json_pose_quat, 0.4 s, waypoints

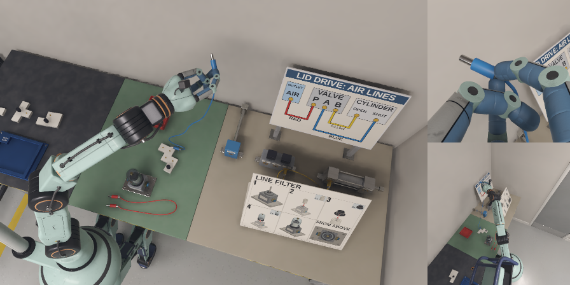R 466 -434 680, 83 -56 -4, -39 -52 -76, 15, tips 0 29 101, 8 -1 141, -10 3 143. Base. Camera -14 -578 1408, 37 11 -92, 28 -96 0
{"arm": {"position": [0.466, -0.434, 0.680], "rotation": [0.095, -0.536, 0.483, -0.685], "gripper": 0.015, "thumb": [0.000, 0.029, 0.101], "index": [0.008, -0.001, 0.141], "middle": [-0.010, 0.003, 0.143]}, "base": [0.000, 0.000, 0.000]}

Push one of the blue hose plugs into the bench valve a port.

{"arm": {"position": [0.467, -0.436, 0.678], "rotation": [0.095, -0.536, 0.484, -0.685], "gripper": 0.014, "thumb": [0.000, 0.028, 0.101], "index": [-0.009, -0.002, 0.131], "middle": [0.007, 0.000, 0.133]}, "base": [-0.002, -0.029, 0.000]}
